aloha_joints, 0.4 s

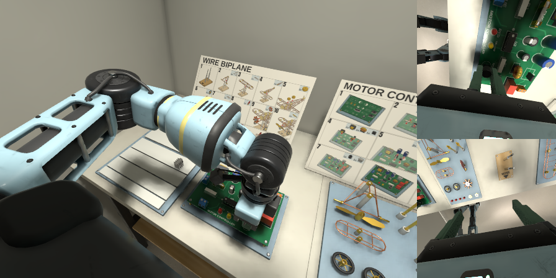R joints 11 128 28 104 128 -91 28, 413 -384 324, 0 0 -100, 0 -100 0, 110. L joints 114 27 -99 115 -94 82 -1, 406 72 48, 0 0 -100, 100 1 0, 19. Torso joints 430. Base. Head 31 41. Camera 173 44 490, 64 39 -66, 52 -85 0
[1.981, 0.469, -1.719, 2.006, -1.647, 1.433, -0.014, 0.17, 0.196, 2.231, 0.482, 1.814, 2.239, -1.580, 0.484, 1.00, 0.430, 0.000, 0.000, 0.000, 0.548, 0.720]

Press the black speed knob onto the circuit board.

[1.957, 0.465, -1.735, 1.995, -1.677, 1.417, -0.017, 0.08, 0.191, 2.233, 0.482, 1.809, 2.239, -1.579, 0.482, 1.00, 0.430, 0.000, 0.000, 0.000, 0.547, 0.720]
